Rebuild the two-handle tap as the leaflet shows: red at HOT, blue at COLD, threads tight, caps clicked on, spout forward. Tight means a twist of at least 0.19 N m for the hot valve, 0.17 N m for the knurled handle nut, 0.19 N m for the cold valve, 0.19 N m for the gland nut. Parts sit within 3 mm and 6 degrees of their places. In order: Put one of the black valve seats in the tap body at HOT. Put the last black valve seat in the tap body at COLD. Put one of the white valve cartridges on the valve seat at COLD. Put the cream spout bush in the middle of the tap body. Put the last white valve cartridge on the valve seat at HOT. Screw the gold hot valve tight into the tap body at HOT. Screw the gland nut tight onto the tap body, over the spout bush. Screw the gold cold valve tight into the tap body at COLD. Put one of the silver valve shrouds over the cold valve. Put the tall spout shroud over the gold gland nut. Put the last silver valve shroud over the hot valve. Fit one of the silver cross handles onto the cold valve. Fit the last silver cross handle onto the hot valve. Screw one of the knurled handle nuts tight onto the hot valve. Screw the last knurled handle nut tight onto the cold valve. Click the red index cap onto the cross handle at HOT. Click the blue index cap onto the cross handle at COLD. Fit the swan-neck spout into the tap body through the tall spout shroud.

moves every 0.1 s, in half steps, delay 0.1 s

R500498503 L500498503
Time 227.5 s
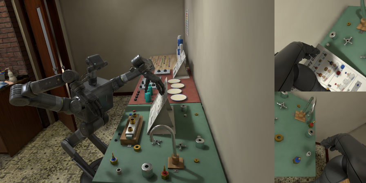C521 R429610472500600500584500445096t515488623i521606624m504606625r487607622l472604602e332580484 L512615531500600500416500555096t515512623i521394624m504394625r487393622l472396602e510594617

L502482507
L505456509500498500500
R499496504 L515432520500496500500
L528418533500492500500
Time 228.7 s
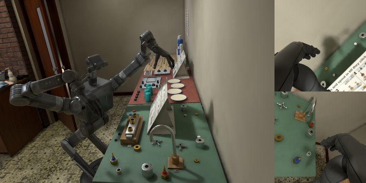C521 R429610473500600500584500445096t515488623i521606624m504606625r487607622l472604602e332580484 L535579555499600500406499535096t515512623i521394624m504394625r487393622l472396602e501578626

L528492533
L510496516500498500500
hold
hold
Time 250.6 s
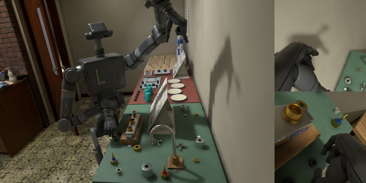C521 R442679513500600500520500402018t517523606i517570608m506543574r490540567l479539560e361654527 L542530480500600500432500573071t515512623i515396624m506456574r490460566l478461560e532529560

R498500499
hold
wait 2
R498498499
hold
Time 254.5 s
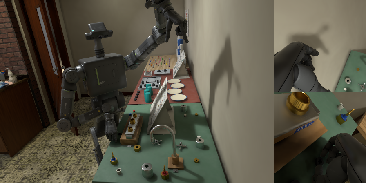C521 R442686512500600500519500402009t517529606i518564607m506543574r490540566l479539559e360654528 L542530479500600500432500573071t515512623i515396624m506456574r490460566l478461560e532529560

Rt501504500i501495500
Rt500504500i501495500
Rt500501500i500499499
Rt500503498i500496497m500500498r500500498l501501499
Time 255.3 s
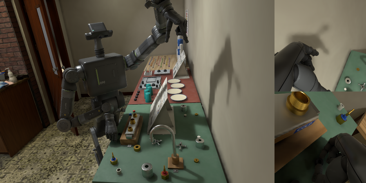C521 R442686512500600500519500402006t518531606i518561608m506543571r490540563l479539557e360654528 L542530479500600500432500573071t515512623i515396624m506456574r490460566l478461560e532529560

Rt500507497m500500497r500500497
hold
R502496501500498500500m500500497r500500497l501501498 Lt500497501i500503501
R505472507500490500500 Lt500492501i500508501
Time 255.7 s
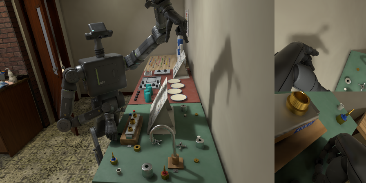C521 R442686512500600500519500402006t518532606i518561608m506543568r491540560l479539555e360654528 L542530479500600500432500573071t515512623i515396624m506456574r490460566l478461560e532529560

R512444517500478500500i502492497m500500497r500501498l500501498 Lt500489501i500512501
R520434529500460500500 Lt500488501i500509500
R530440540500446500500t500506497i501493497m500501498r499501499l500501499e519492461 Lt500490497i500505498
R533448545500440500500m500501498r499501499l500501499e520490457 Lt500489491i500506490
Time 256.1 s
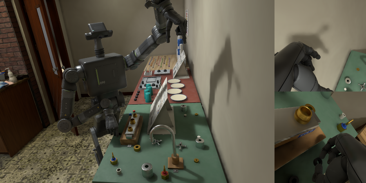C521 R445675516500600500540500408005t518532607i519560609m506543565r491541558l479540552e363653523 L542530479500600500432500573051t515499625i515410626m506456574r490460566l478461560e532529560

R535454546500438500500t500507496i501492496e523490459 Lt500488484i500511484
R535460546500436500500m500501499r500501499l500501499e526490462 Lt501491485i501510484
R535462546503434500500r500501499e530490460 Lt501490491i501509491
R536466547503436500500e536488459 Lt500497498i500500501
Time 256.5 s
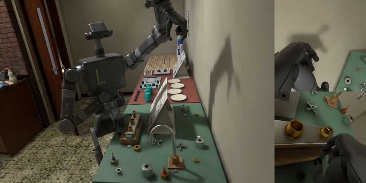C521 R452667524500600499572500431005t518532607i518560609m506545563r490541557l478541551e367652517 L542530479500600500432500573032t516486610i516421611m506456574r490460566l478461560e532529560

R536468547501436498500 Lt500490497i501509497m500500498r500500498l501500498
R536470547501434498500 Lt501496499i501505499m500501500r499500500l501500500
R535472549500434500500 Lt500497499i500500498m500500501
R536474547502436501500 Li500500501m500500501r500500501l500500501
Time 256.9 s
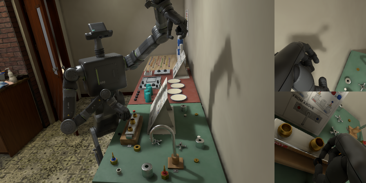C521 R461660535500600499597500477006t518532607i518560609m506545563r490542556l478542551e378648507 L542530479500600500432500573019t517477606i517430607m506457574r490460566l479461559e532529560

R536476547503436500500 Lt500498499i501507498m500500499r500500499l500500499
R536480547503434500500 Lt501490497i503516494m500500497r500500497l500500497
R535484549501434498500 Lt501500500i500499500m500500501r501500500l500501500
R536490547501436498500 Lt500503501m500500501r500500501l500500501
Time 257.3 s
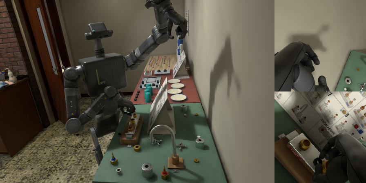C521 R469656546499600499597501525006t518532607i518560609m506545563r490542556l478542551e390643500 L542530479500600500432500573009t517472605i519438604m506457572r490460564l479461558e532529560

R533496545503438500500 Lm500500502
R527512537503450500500
R520524526501464498500
R509524515500480500500
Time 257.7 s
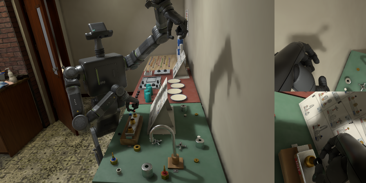C521 R475656553500600500581500559006t518532607i518560609m506545563r490542556l478542551e399640498 L542531479500600500432500573018t517476606i517430608m506457574r490460566l478461560e532529560

R501514506
R497508503
R497506500
hold
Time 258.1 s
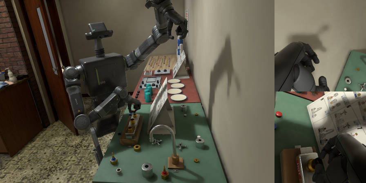C521 R477660555500600499575501566006t518532607i518560609m506545563r490542556l478542551e400640498 L542531479500600500432500573019t517477606i517429608m506457574r490460566l478461560e532529560

R497500500
hold
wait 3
L493496499
R496498502 L492496501
